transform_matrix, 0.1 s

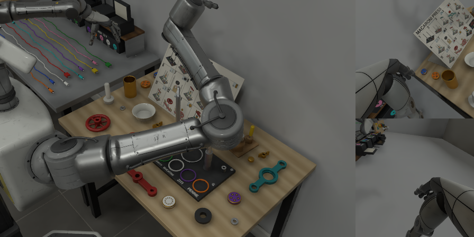R 732 -54 1359, 91 9 -41, 10 90 43, 104, tips 9 -10 133, 25 112 135, 7 113 135, -11 113 131. L 644 443 1001, 0 0 -100, -92 39 0, 104, tips 9 10 133, 25 -112 135, 7 -113 135, -11 -113 131. Base. Camera -134 -847 1869, 52 53 -67, 73 -68 2
right matrix: -0.404 0.104 0.909 0.732 0.430 0.898 0.088 -0.054 -0.807 0.427 -0.408 1.359; gripper: 0.104; thumb: 0.009 -0.010 0.133; index: 0.025 0.112 0.135; middle: 0.007 0.113 0.135; ring: -0.011 0.113 0.131
left matrix: -0.394 -0.919 -0.004 0.644 -0.919 0.394 -0.005 0.443 0.006 0.002 -1.000 1.001; gripper: 0.104; thumb: 0.009 0.010 0.133; index: 0.025 -0.112 0.135; middle: 0.007 -0.113 0.135; ring: -0.011 -0.113 0.131
base: 0.000 0.000 0.000

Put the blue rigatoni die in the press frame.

right matrix: -0.522 0.502 0.690 0.728 0.682 0.731 -0.016 -0.100 -0.512 0.462 -0.724 1.318
left matrix: -0.394 -0.919 -0.004 0.643 -0.919 0.394 -0.005 0.443 0.006 0.001 -1.000 1.001
